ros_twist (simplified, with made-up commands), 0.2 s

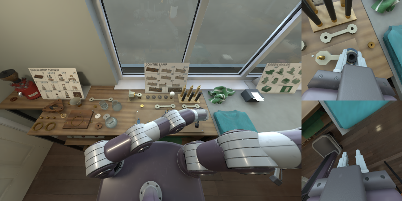R 60 -571 150, 0 0 -100, -36 -93 0, 26. L 414 -387 86, 50 -30 -81, -51 -86 0, 29. Base. Head 0 54. Camera 13 -5 818, 58 0 -81, 0 -100 0

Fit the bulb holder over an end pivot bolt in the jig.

right_twist: {linear: {x: 0.000, y: 0.000, z: 0.000}, angular: {x: 0.00, y: 0.00, z: 0.00}}
right_gripper: {position: 0.026}
left_twist: {linear: {x: 0.003, y: 0.003, z: -0.003}, angular: {x: 0.02, y: -0.01, z: 0.00}}
left_gripper: {position: 0.044}
cmd_vel: {linear: {x: 0.000, y: 0.000}, angular: {z: 0.00}}
head: {pan: 0.00, tilt: 0.00}
